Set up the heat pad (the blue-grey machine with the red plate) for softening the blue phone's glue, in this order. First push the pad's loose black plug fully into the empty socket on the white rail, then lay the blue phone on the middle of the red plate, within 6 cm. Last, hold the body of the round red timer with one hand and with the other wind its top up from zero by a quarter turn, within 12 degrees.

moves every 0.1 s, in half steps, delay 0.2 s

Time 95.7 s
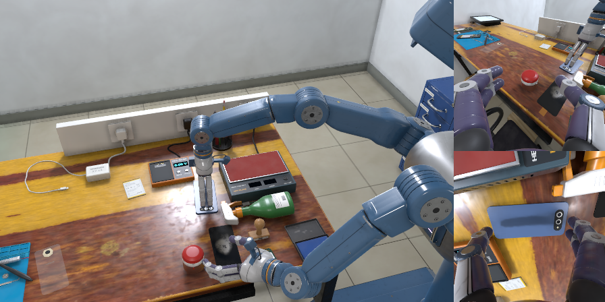C540 R480757507499600498512499401125t500428645i512570646m488570646e563677511 L496730423424531557560500580086t500552646i512449647m488449647e603656403

Rt500475482i500527484m500527484
hold
hold
hold
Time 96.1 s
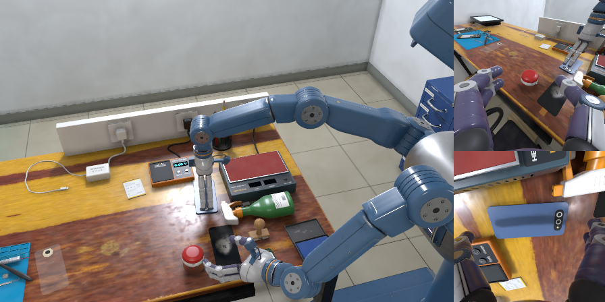C540 R480757507499600498512499401126t500400628i512599631m488599631e563677511 L496730423424531557560500580086t500552646i512449647m488449647e603656403

hold
R515506504t500505504i500495503m500495503
R515516504
R517528503501500497500t500505504i500495503m500494503
R514534502t500504504i500495503m500494503
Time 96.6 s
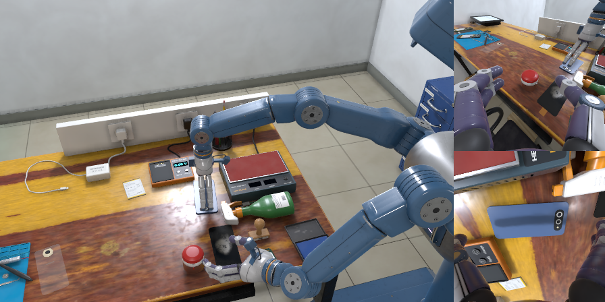C540 R480758508499600499512499401126t500401628i512599631m488599631e563678511 L496730423424531557560500580086t500552646i512449647m488449647e603656403

R514534502i500495502
R514528502t500503503
R517518503t500504503i500497502m500496503
R516508501t500501501i500501500m500500501
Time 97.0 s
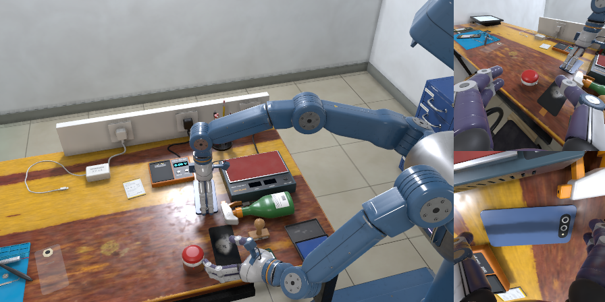C540 R480765508501600499512499401126t500405632i512592634m488592634e561682511 L496730423424531557560500580086t500552646i512449647m488449647e603656403

Ri500501500m500501500
R514500502
Rt500506505i500495504m500492506
R517500503t500512509i500489508m500490507
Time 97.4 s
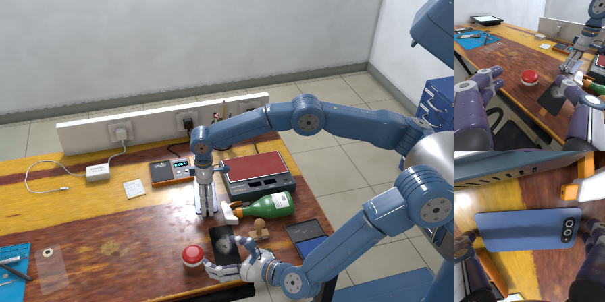C540 R480767507500600499512499401126t500407633i512592635m488592635e561683511 L496730423424531557560500580086t500552646i512449647m488449647e603656403

Rt500513509i500488508m500485509
Rt500515508i500486508m500487507
Rt500506503i500497501m500496502
R519506502t500514506i500492503m500490504
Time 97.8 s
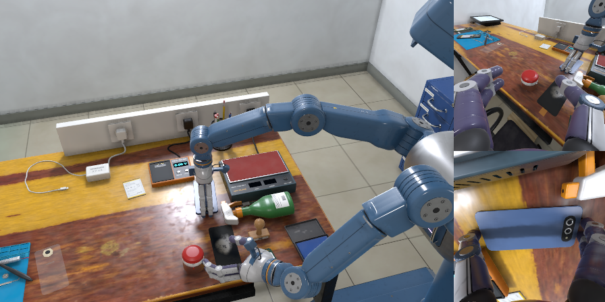C540 R480766508500600499512499401126t500415640i512583642m488583642e561683510 L496730423424531557560500580086t500552646i512449647m488449647e603656403

Rt500524508i500484505m500482506
Rt500527509i500482506m500480507
Rt500527509i500481507m500479507
hold
hold
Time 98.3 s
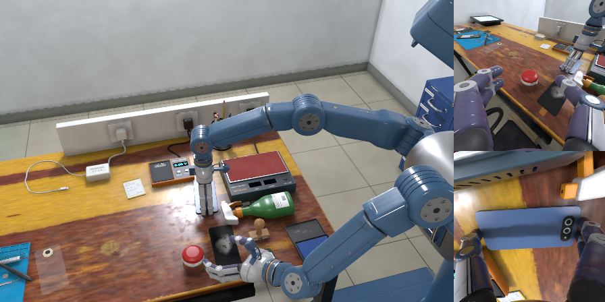C540 R480766508500600499512499401126t500417640i512581642m488581642e561683511 L496730423424531557560500580086t500552646i512449647m488449647e603656403

R519502502t500527509
R519498502
R517490503
R517478503
R517462503
R519450502
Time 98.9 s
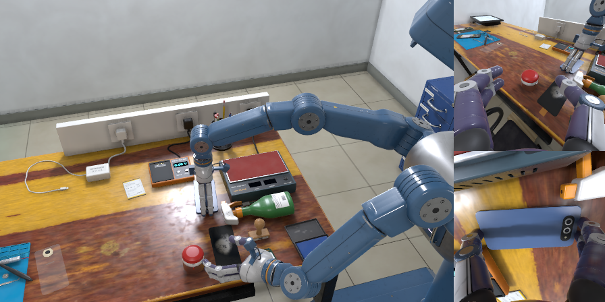C540 R480764508500600499512499401126t500417641i512582642m488582642e562681511 L495730423424531557560500580086t500552646i512449647m488449647e603656403

R521440503499502498500
R525434506499506498500
R530438512502514499500
R538450515502522499500
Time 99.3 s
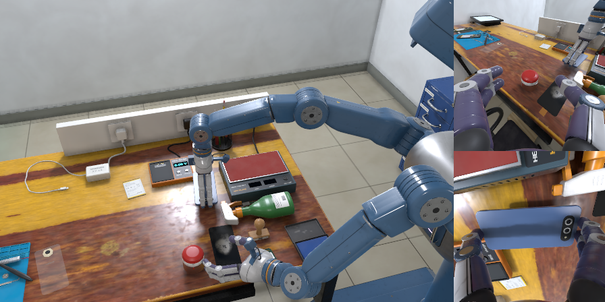C540 R480752508500600498511498401126t500417641i512582642m488582642e564675512 L496730423424531557560500580086t500552646i512449647m488449647e603656403

R544464519501532497500
R549478523501536497500
R548486526499538498500
R546490527500540500500
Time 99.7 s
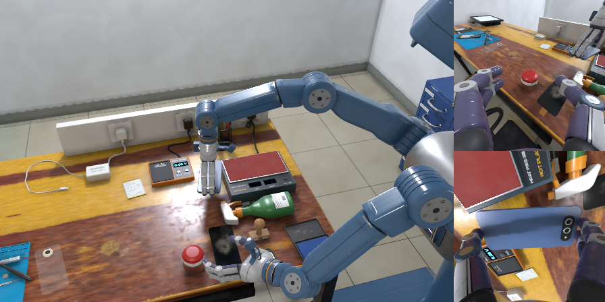C540 R487744511500600499490499400126t500417641i512582642m488582642e569664516 L496730423424531557561500580086t500552646i512449647m488449647e603656403

R549494528500540500500
R548496526502540499500
R546496527502538499500
R545496525500538500500
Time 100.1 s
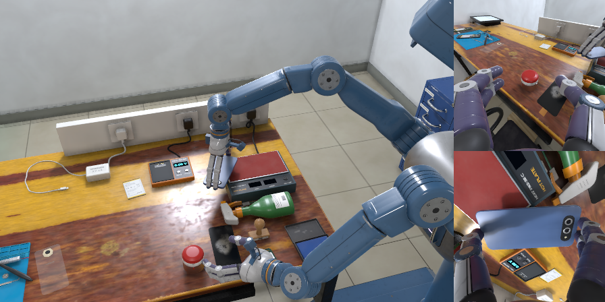C540 R495743517500600499463499407126t500417641i512582642m488582642e576656524 L496730423424531557561500580086t500552646i512449647m488449647e603656403

R545496525500538500500
R546496527502538499500
R546498527502538499500
R549498528499540498500
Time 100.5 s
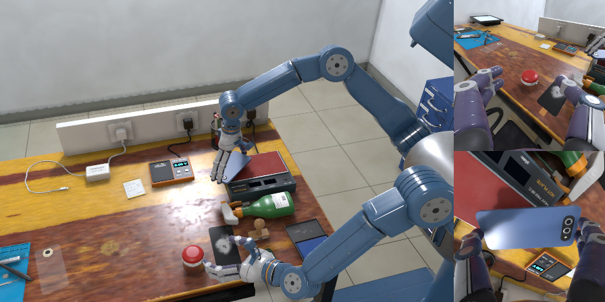C540 R503743521499600499439499421126t500417641i512582642m488582642e582651532 L496730423424531558561500580086t500552646i512449647m488449647e603656403

R549500528499540498500
R546500527502538499500
R548502526502540499500
R549504528502540499500
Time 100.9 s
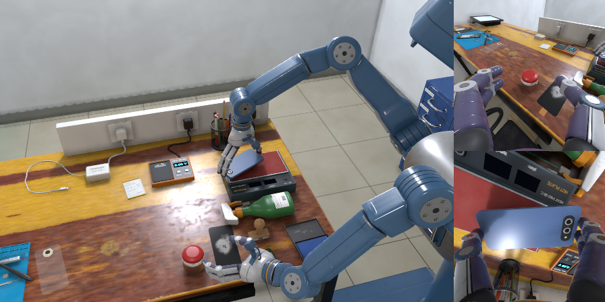C540 R512744526499600499420498440126t500417641i512582642m488582642e589650541 L496730423424531558561500580086t500552646i512449647m488449647e603656403

R549508528501538497500
R543508526501534497500
R534506519499524498500
R527504514500516500500
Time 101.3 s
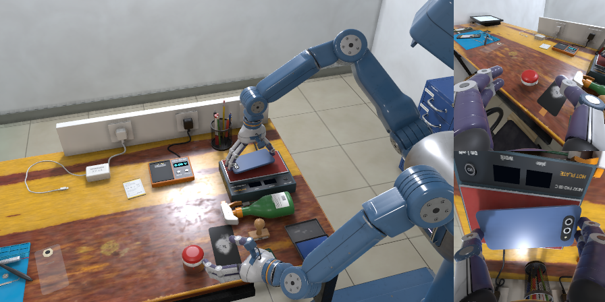C540 R520746531499600499407499464126t500417641i512582642m488582642e596652552 L496730423424531558561500580086t500552646i512449647m488449647e603656403

R518502509502508499500
hold
R508496503
Rt500525509m500478508
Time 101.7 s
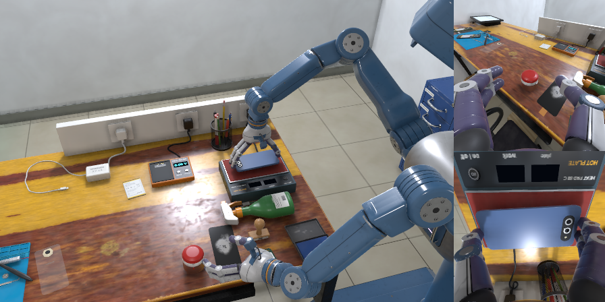C540 R522747533499600500404499471126t500417641i512582642m488582642e597653555 L496730423424531557561500580086t500552646i512449647m488449647e603656403

hold
R509498505
R509502505
R509506505
R508510503500502500500
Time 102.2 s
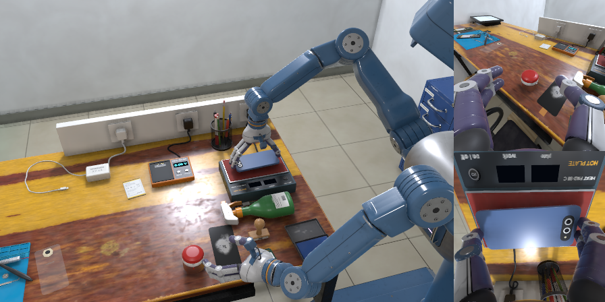C540 R522747532499600500404499471126t500417641i512581642m488581643e597653555 L496730423424531557560500580086t500552646i512449647m488449647e603656403

R508512503
R508512503
R508508503
R508504503t500519507i500486505m500484506
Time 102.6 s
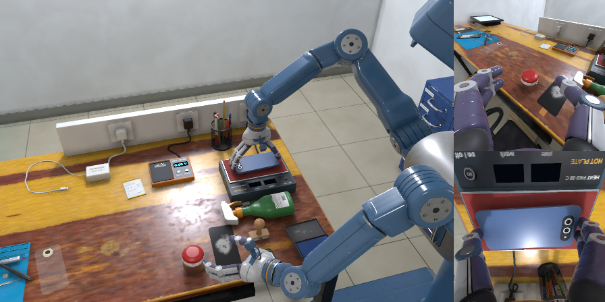C540 R522750532499600500404499471126t500417641i512581642m488581643e596654555 L496730423424531557560500580086t500552646i512449647m488449647e603656403

Rt500506503i500496502m500495502
Rt500499499i500501499m500501499
Rt500497498i500503498m500503498
Rt500495497i500505497m500505497
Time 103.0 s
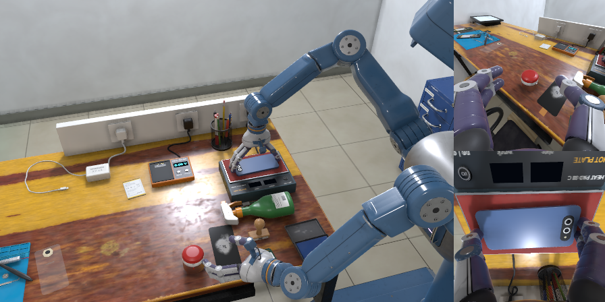C540 R522752532499600500404499471126t500416640i512582642m488582642e596654555 L496730423424531557560500580086t500552646i512449647m488449647e603656403

Rt500490492i500511492m500510492
Rt500493494i500508494m500508494
Rt500497497m500505496
Ri500501499
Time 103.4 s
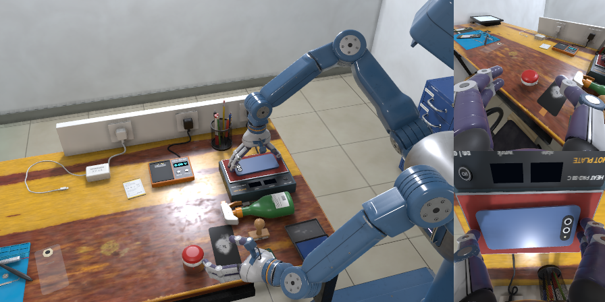C540 R522751532499600500404499471126t500408635i512590637m488589637e596654555 L496730423424531557560500580086t500552646i512449647m488449647e603656403

hold
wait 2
R506486504 L506514504502502504500
R504470500499502498500t500506504i500494504m500494504 L507532506503502505500
R495452485496506500500t500512509i500488509m500488509 L502560513507502510500
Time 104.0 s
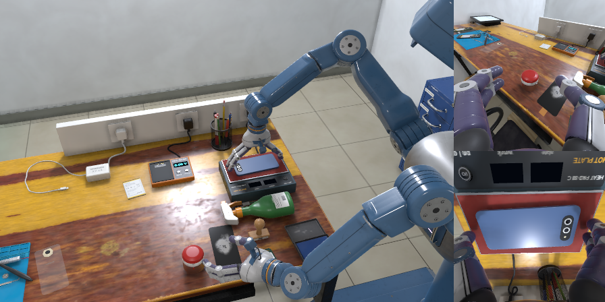C540 R522751532499600500404499471126t500407633i512592635m488592635e596654555 L496731423424530558561501579086t500552646i512449647m488449647e602657403

R486442465493512499500m500488508 L493578519510502513500
R470444441488518499500t500511507i500489507m500488507 L482588528511498515500
R459450422487522500500t500512505i500487505m500487505 L473582533510492513500
R452460412484524499500t500511503i500487503m500489503 L476562529509490509500
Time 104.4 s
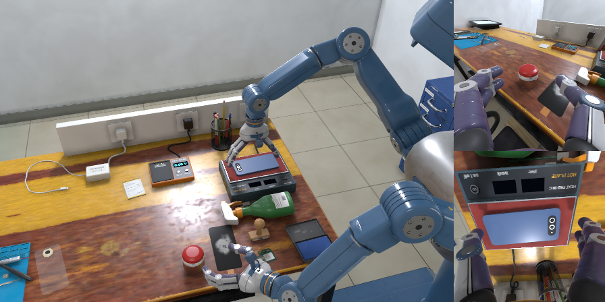C540 R518740525499600495402498479126t500419642i512580643m488580643e595648546 L493746426422521560561501579086t500552646i512449647m488449647e594671401

R450466409481526498500m500490502 L484538523507492506500
R449474407481524498500i500486501m500486501 L495514513
R448480405481524498500t500502500i500487500m500487500
R447488403480524500500t500507500i500488500m500488500
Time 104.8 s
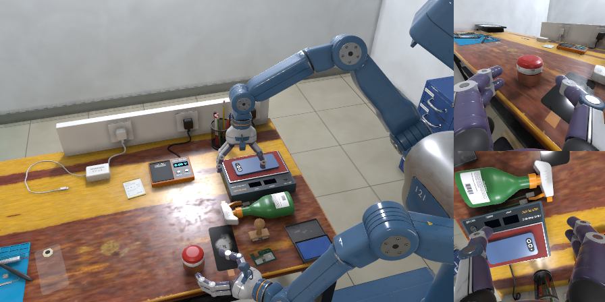C540 R506733505499599485400499496118t500430645i512565646m488565647e586645527 L489756430419514556557500582086t500552646i512449647m488449647e590683403

R447494403480524500500t500511500i500488500m500488500
R448498401480522500500t500510500i500494500m500495500
R453504401481522502500t500509500i500495500m500495500 L504498503
R455510402481522502500t500509500i500497500m500496500
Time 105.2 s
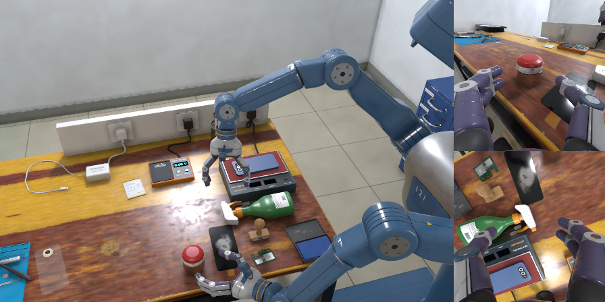C540 R495731484497596473401500513093t500440646i512550646m488551647e578651512 L489756430418515556557500582086t500552646i512449647m488449647e590683404

R456514399479522503500t500509500i500497500m500497500
R459520400479522503500t500503500i500494500m500495500
R464524402481522502500t500501500i500499500m500499500
R470528404482520504500t500501500
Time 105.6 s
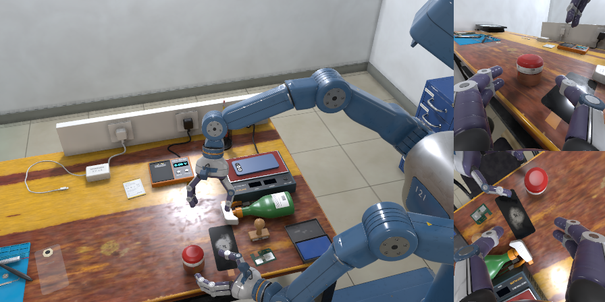C540 R484734462491592462404502527080t500449646i512546646m488547647e571660500 L488756430418515556557500582086t500552646i512449647m488449647e590683403

R477532414484518503500t500510500i500494500m500493500
R487528435486514502500t500503500i500501500m500501500
R495520458490510502500
R505510482495506503500
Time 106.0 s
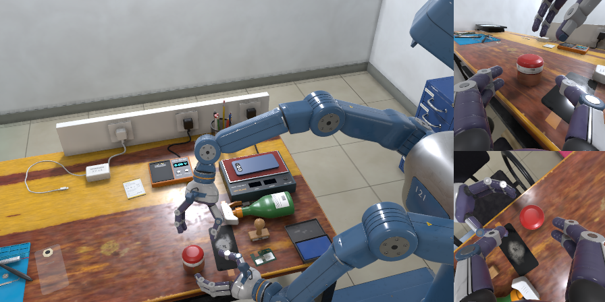C540 R477740444485588454408505538071t500455646i512543646m488543647e567671490 L488756430418515556557500582086t500552646i512449647m488449647e590683403

hold
R512498503
hold
Ri500499500m500499500 Lt500498500
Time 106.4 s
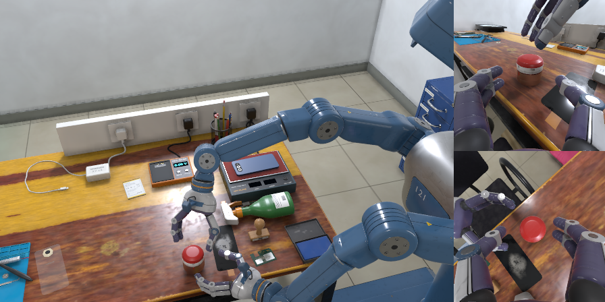C540 R476741441483587453409504541077t500453646i512547646m488547647e567672489 L489756430419514556557500582086t500552646i512449647m488449647e590683403

R518504505503498501500t500505500i500495500m500495500 L499500507498502496500t500494500i500503500m500503500
R524502504507494501500t500499500i500499500m500499500 L493502512496506495500t500499500i500499500m500499500
R529498501514488502500t500507500i500494500m500494500 L483506519493510490500t500495500i500504500m500504500
R534496502519482502500t500499500i500501500m500501500 L475510523491512486500t500502500i500500499m500500499
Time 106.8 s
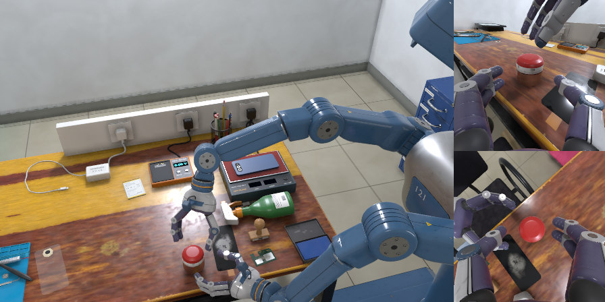C540 R476741441483587454408502539072t500455646i512544646m488544647e567671489 L487756431420517557558500581081t500549646i512450647m488450647e590683403

R538496502523478502500i500502500m500502500 L470512525489512485500t500495500i500505500m500505500
R540496501526476503500 L474514525490510487500t500502500i500501500m500501500
R543496502526476503500 L478510524491506491500t500501500
R543496502526476503500 L486506522495504494500i500499500m500499500
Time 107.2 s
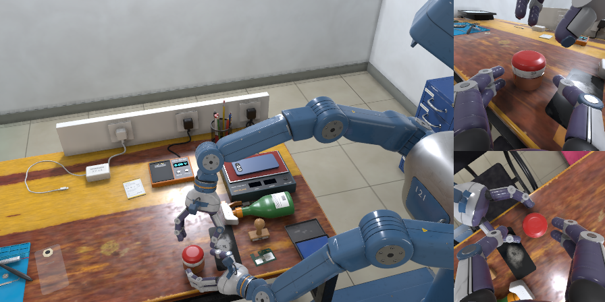C540 R480738441485593466403493525073t500454646i512545647m488545647e570669485 L480760436427528562565500576077t500547646i512453647m488453647e589690402

R543496502528476502500 L495504518496504495500
R539496499529476504500 L504502514
R538498500524478504500
R536498501521480503500 Lt500494500i500506500m500506500
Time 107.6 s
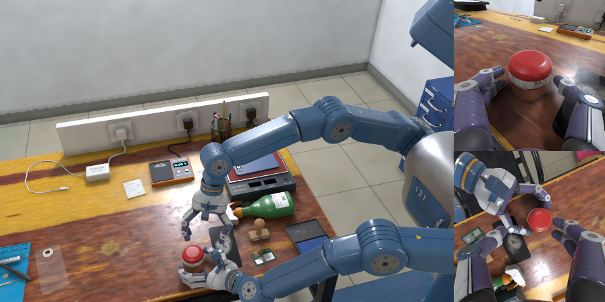C540 R485736440485597481401486506074t500454646i512545646m488545647e573665480 L476762439429533563566500575079t500549646i512452647m488452647e588696403

R530496503516484501500 Lt500488500i500512500m500512500
R523498502512490501500 Li500512500m500512500
Lt500491500i500505500m500505500
Lt500496500m500505500
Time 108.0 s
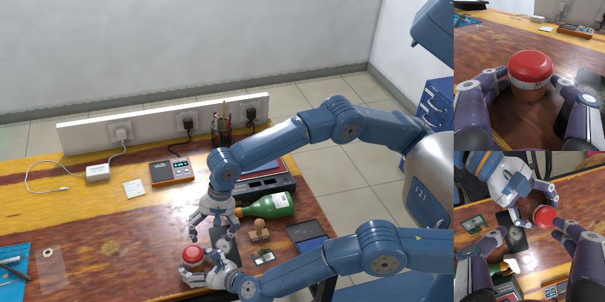C540 R489735440485598492402484493074t500454646i512545646m488545647e577663476 L476762439429533563566500575060t500539646i512462647m488462647e588696403

Lt500495499i500504499
Lt500485497i500513498m500513498
Lt500475493i500521496m500520496
Lt500473492i500522495m500522495
Lt500471492i500523495m500523495
L515492504
L515488504
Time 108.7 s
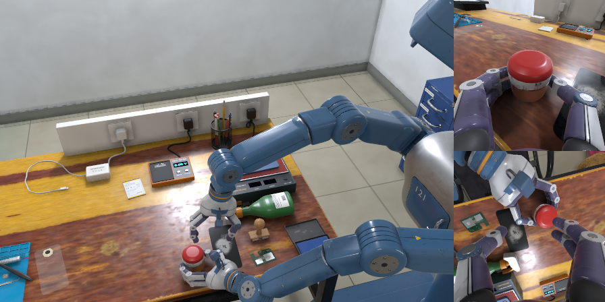C540 R489735440485599492402484493074t500454646i512545646m488545647e577663476 L476762439429533563566500575055t500536645i512464646m488464647e588696403

L521482503500502504500
L529478501499504507500
L538478502496508511500
L544478499493510514500
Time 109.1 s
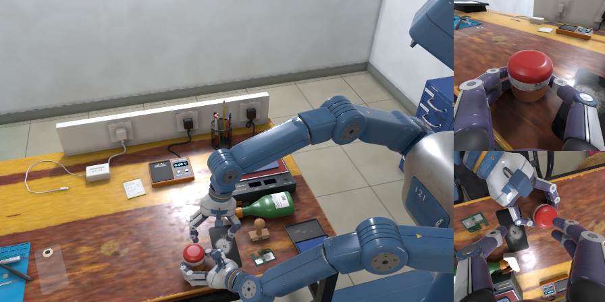C540 R489736440485599492402484493074t500454646i512545646m488545647e577663476 L477760439429532563567502574055t500536645i512464646m488464647e588693403

L547482497492512515500
L546484498492512515500
L536488501494508512500
L526492503496506506500
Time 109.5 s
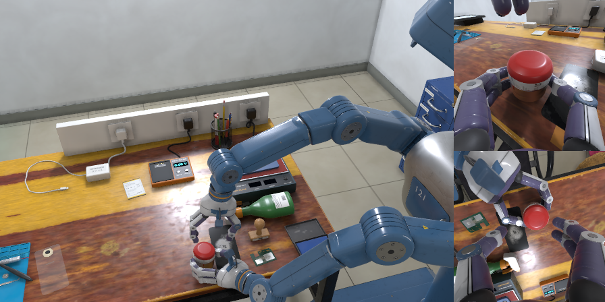C540 R489735440485599492402484493074t500454646i512545646m488545647e577663476 L485757438431529566571513569055t500536645i512464646m488464647e590685403

L515494504499504503500
hold
hold
hold
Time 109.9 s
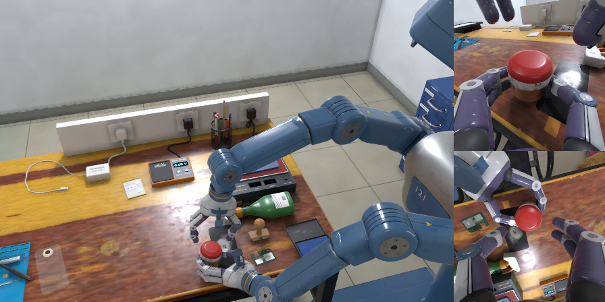C540 R489735440485599492402484493074t500454646i512545646m488545647e577663476 L487756438431527567572517567055t500536645i512464646m488464647e590683403

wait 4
R509506500
R509516500
R506530499
R505538497
R505540497
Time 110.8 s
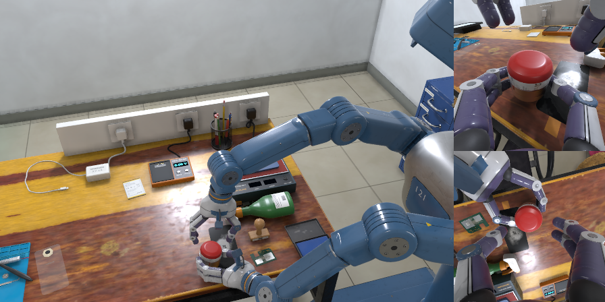C540 R489738440485599492402484493074t500454646i512545646m488545647e576664476 L487756438431527567572517567055t500536645i512464646m488464647e590683403

R504536498501500502500
R506526499
R507516501
hold
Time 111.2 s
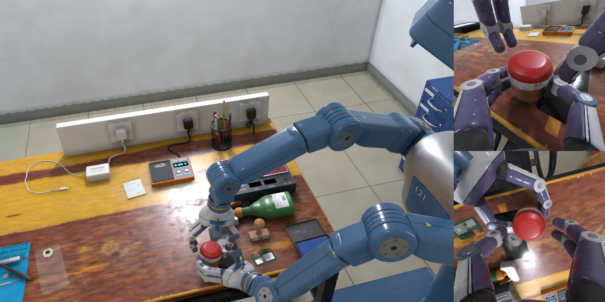C540 R488746439485599493402484493074t500454646i512545646m488545647e574668475 L487756438431528567572517567055t500536645i512464646m488464647e590683403

R510500502
hold
Rt500511500i500488500m500488500
Rt500512500
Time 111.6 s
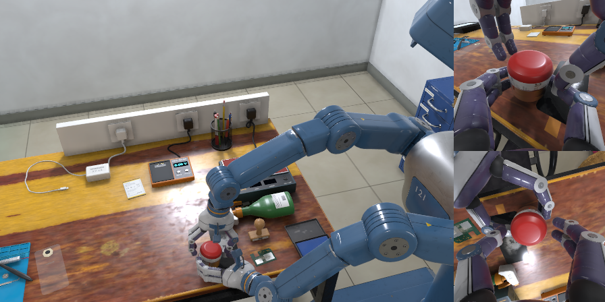C540 R488748439484599493402484493074t500454646i512545646m488545647e574669475 L487756438431527567572517567055t500536645i512464646m488464647e590683403

Rt500501500i500499500m500499500
R510498502500498500500t500506499i500496500m500496500
Rt500517496i500489498m500489498 L508496503
Rt500528493i500480496m500480496
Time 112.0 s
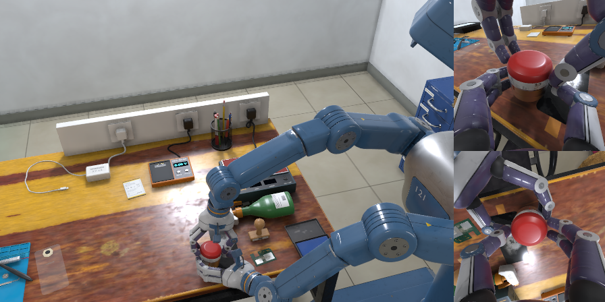C540 R488748439484599493402484492060t500460646i512538647m488538647e574669475 L487756438431528567572517567055t500536645i512464646m488464647e590683403

Rt500526493m500481496
Rt500529492i500479496m500478495
hold
Rt500528492i500480496
Rt500527493i500481496m500480496
Rt500526493i500482496
Rt500525493i500483496m500481496
R511498504497510499500t500525494m500482496
R511498504495530498500
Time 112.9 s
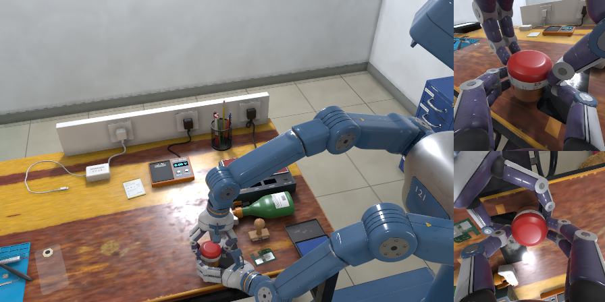C540 R488748439484599493402484492053t500463645i512533646m488535646e574669475 L487756438431528567572516567055t500536645i512464647m488464647e590683403

R512498503492552497500
R512498503489572496500
R510498502486584493500
R510496502486592493500
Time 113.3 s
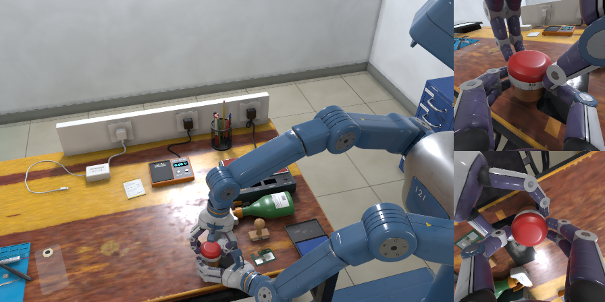C540 R488748439484598493405487527053t500464645i512533646m488535646e574669474 L487756438431528567572516567055t500536645i512464647m488464647e590683403

R511498504486598493500
R512498503484598494500
R512496501484592494500
R512496501486582493500
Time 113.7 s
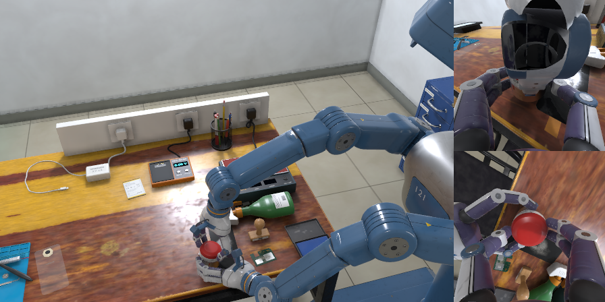C540 R488748439484599493443496582053t500464645i512534646m488535646e574669474 L487756438431528567572517567055t500536645i512464646m488464647e590683403

R511498504488568494500
R511498504492552497500
R512496501495532498500
R512496501497514499500
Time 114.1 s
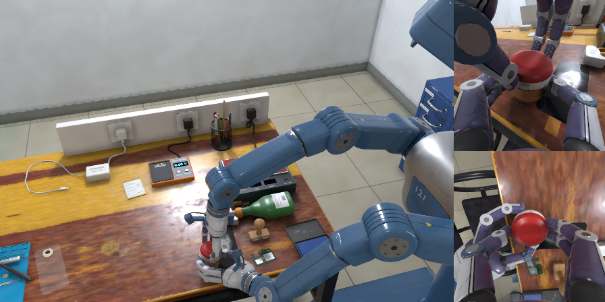C540 R488748439485599493490505599053t500464645i512534646m488535646e574669475 L487756438431528567572517567055t500536645i512464646m488464647e590683403

hold
hold
Rt500518496i500487497m500486497
Rt500506499i500496499m500495499
Rt500499500i500501500m500501500
